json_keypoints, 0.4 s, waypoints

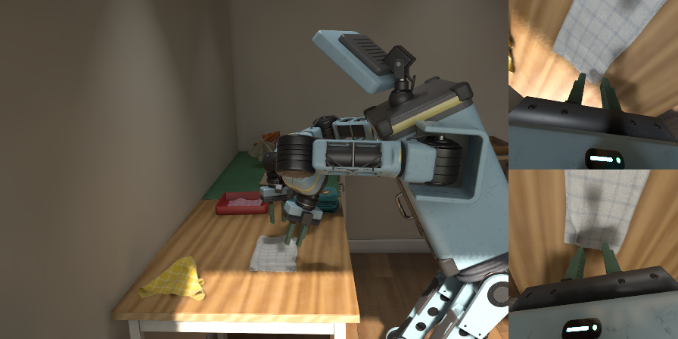R 487 -237 863, 1 2 -100, 92 39 1, 31. L 423 -18 863, 33 2 -94, -86 -39 -31, 28. Base. Camera 331 1433 1430, 13 -97 -22, -99 -12 -6
{"right": {"points": [486.1, -238.6, 983.1, 463.0, -246.6, 862.8, 510.4, -226.6, 863.4]}, "left": {"points": [382.8, -20.7, 976.2, 401.8, -27.3, 855.4, 443.6, -8.3, 870.6]}, "base": [0.0, 0.0, 0.000]}

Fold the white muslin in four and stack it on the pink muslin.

{"right": {"points": [518.0, -212.0, 982.2, 497.5, -226.4, 861.7, 540.9, -193.6, 862.7]}, "left": {"points": [389.3, -50.0, 978.9, 398.7, -61.6, 857.0, 439.0, -29.3, 868.5]}, "base": [0.0, 0.2, 0.000]}
